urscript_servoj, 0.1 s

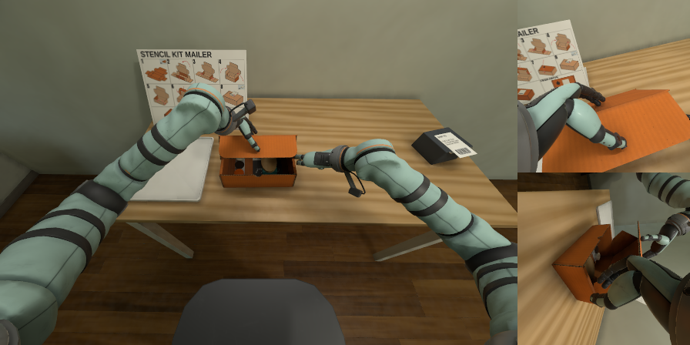R joints 32 51 -26 122 70 -64 -23, 499 -149 901, 62 -2 -79, 12 99 6, 20, tips 12 23 105, 18 56 105, 4 55 106. L joints 59 31 -35 108 76 -103 117, 527 10 969, -9 -56 -82, -97 -13 19, 72, tips 13 3 104, 17 -81 106, 3 -81 105. Torso joints 223. Base. Head 0 46. Camera 150 0 1336, 58 0 -82, 0 -100 0
servoj([0.5623, 0.8876, -0.4615, 2.1353, 1.2214, -1.1231, -0.4085]) # right
rq_move(192) # right
set_thumb([0.012, 0.023, 0.105]) # right
set_index([0.018, 0.056, 0.105]) # right
set_middle([0.004, 0.055, 0.106]) # right
servoj([1.0298, 0.5428, -0.6046, 1.8862, 1.3260, -1.7998, 2.0362]) # left
rq_move(28) # left
set_thumb([0.013, 0.003, 0.104]) # left
set_index([0.017, -0.081, 0.106]) # left
set_middle([0.003, -0.081, 0.105]) # left
set_torso([0.223])
set_base([0.000, 0.000, 0.0000])
set_head([-0.0011, 0.8025])

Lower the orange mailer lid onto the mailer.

servoj([0.5483, 0.8589, -0.4090, 1.9195, 1.6830, -1.0006, -0.7380]) # right
rq_move(193) # right
set_thumb([0.013, 0.023, 0.105]) # right
set_index([0.018, 0.055, 0.105]) # right
servoj([1.0292, 0.5431, -0.6046, 1.8875, 1.3271, -1.8005, 2.0375]) # left
set_thumb([0.012, 0.003, 0.105]) # left
set_middle([0.003, -0.080, 0.105]) # left
set_base([0.000, 0.000, 0.0001])
